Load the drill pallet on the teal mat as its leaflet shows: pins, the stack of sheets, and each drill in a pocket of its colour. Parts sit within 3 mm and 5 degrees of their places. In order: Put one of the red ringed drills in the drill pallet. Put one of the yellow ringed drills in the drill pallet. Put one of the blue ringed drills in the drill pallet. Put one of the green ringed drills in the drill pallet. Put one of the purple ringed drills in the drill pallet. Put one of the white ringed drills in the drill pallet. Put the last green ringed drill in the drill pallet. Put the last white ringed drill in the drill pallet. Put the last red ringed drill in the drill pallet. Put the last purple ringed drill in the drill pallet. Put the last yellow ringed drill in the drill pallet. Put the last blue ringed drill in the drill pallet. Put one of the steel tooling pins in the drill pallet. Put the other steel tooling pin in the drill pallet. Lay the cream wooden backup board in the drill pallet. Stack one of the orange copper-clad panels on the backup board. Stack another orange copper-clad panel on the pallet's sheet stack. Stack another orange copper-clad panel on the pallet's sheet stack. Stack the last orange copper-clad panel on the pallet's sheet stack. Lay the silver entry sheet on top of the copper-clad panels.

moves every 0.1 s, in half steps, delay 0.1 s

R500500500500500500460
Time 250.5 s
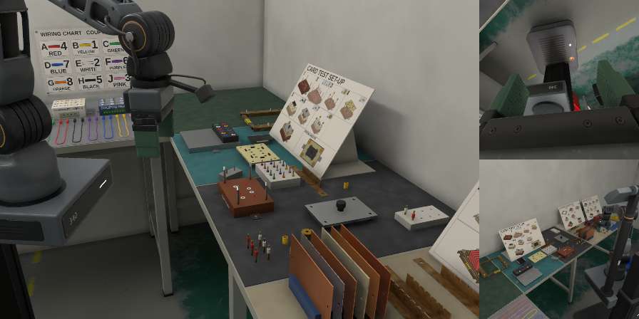C523 R468570428500600499493499400094e394493461

R508510491500504500460
R520528478501512502460
R526538472501516502500
R525538475501516502500
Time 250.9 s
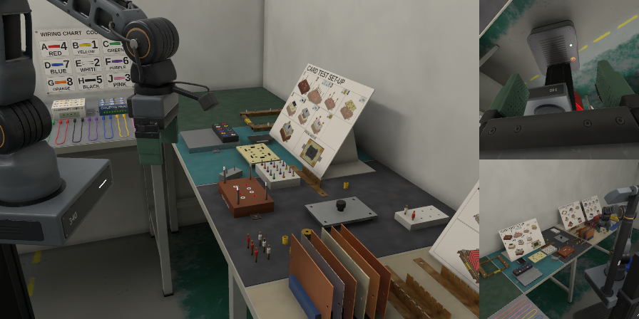C523 R471575425499600500486500401084e400494458

R516526484500512500460
R508512493500506500460
R502502499500500500460
R500498500500500500460
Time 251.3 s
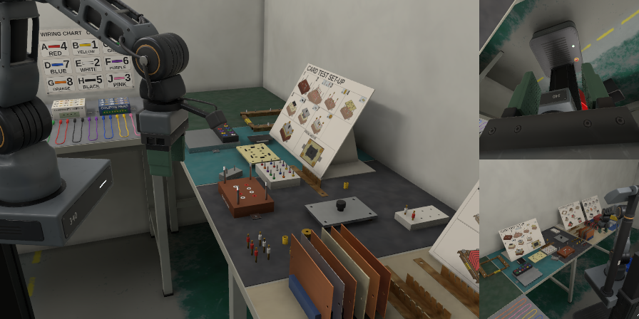C523 R473578423499600500481500402052e403495456

R500500500500500500466
R500500500
hold
hold
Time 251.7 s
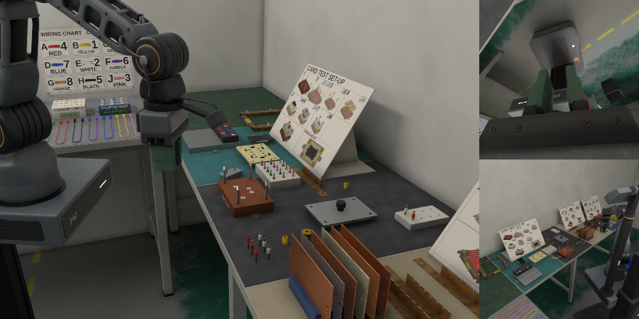C523 R473578423499600500481500402016e403495456

hold
B499500501
B496500509
B491500524
B484499542
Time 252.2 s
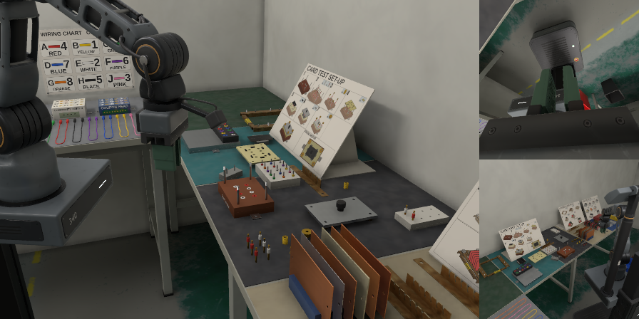C523 R473578424499600500482500402014e402495457

R499498503 B478499556
B473498566
R499500503 B471498572
B470498573
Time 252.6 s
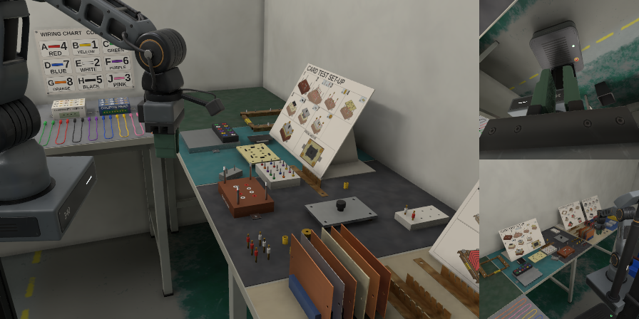C523 R470578440499600500496500400014e395495462

B471498571
B473498565
R502500499 B477499556
B482499543
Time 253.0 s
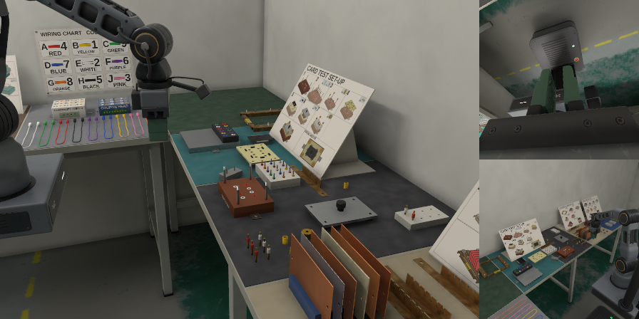C523 R461578462499600499517500401014e384495467

B488499528
R504502499 B495500513
R501500497 B506500509
B520500517
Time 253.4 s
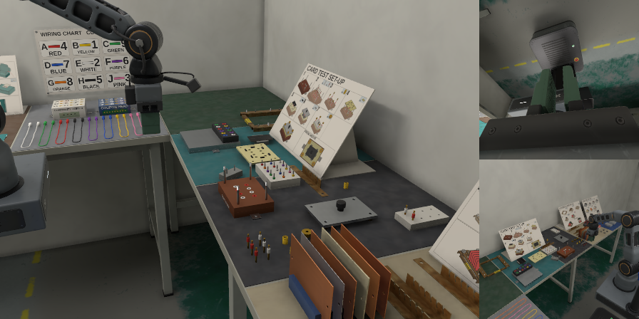C523 R456578470499600499526500403014e378495469

B534501534
B546502548
B555503558
R501500502 B561503562
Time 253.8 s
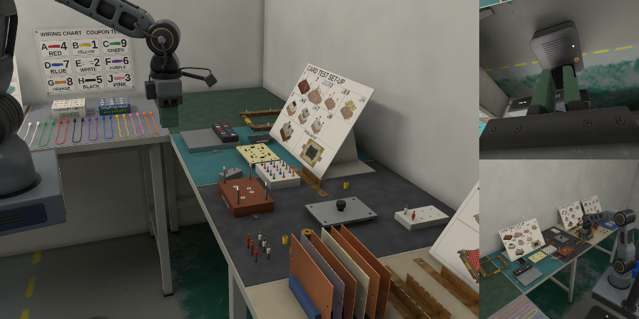C523 R466578484499600499534500406014e389495477

B564504565
B564504564
R499500503 B559503558
B551502549
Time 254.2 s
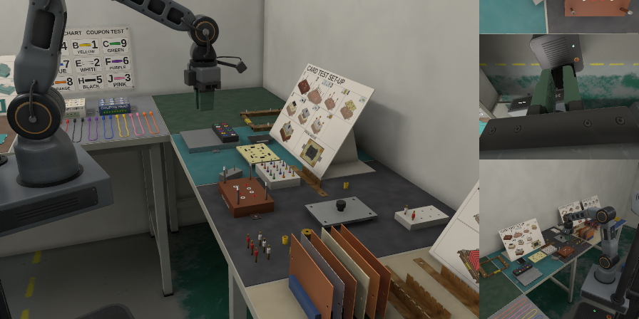C523 R484578519499600499551500414014e409495497

R499500498 B540502540
B528501528
B514501512
hold
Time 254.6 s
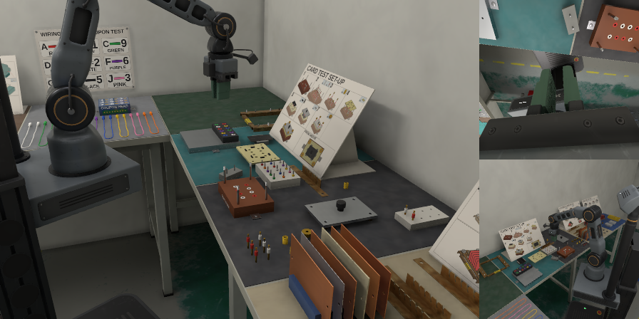C523 R492578544499600499561500421014e421495513

R499498496
hold
hold
hold
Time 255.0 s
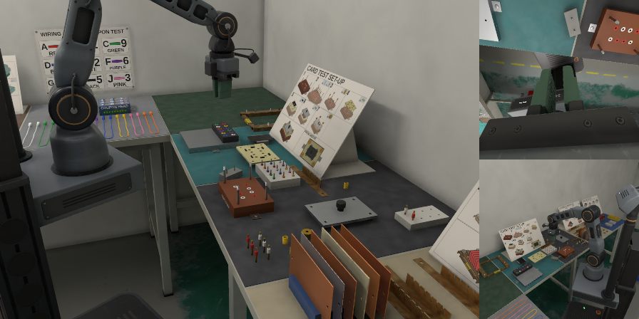C523 R492578544499600499561500421014e421495513

R511518501500508500500
R524538502500514500500
R544558504500522500500
R557568506500528500500
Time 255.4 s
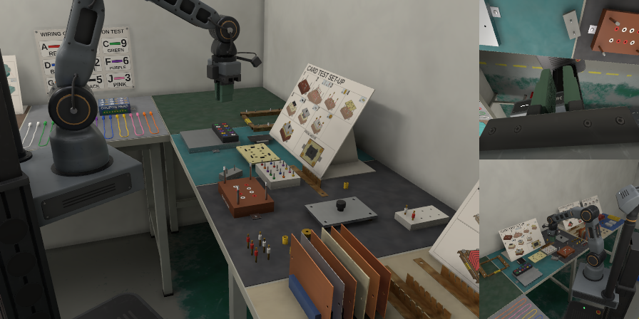C523 R494582544499600499557500418014e424496514

R564574508500530500500
R562576508501530497500
R551580506501524496500
R537584504501518497500
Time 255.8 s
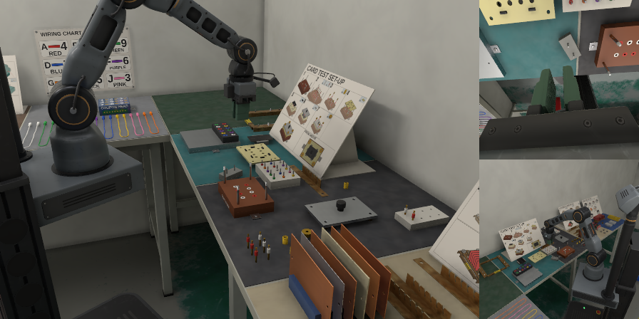C523 R508599545499600500537500407014e442506520

R520582502
R509578501499504498500
R502562499
R500546500
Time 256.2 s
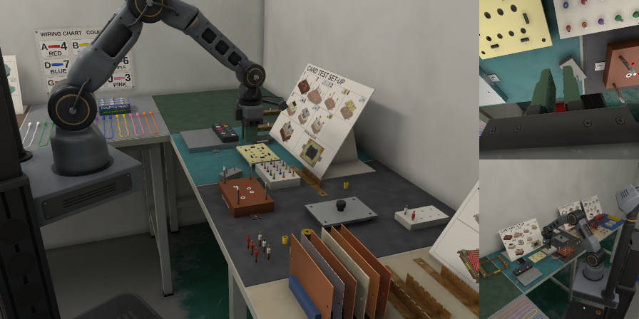C523 R512615546500600499531499405014e450513523

R500524500
hold
hold
hold
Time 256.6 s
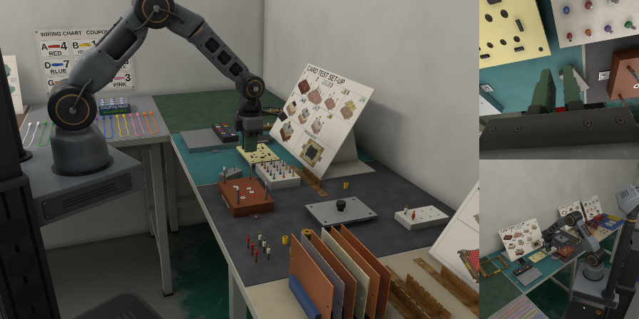C523 R512620546500600499531499405014e451514523

hold
R525506493
R551514487
R552524486
R537526492
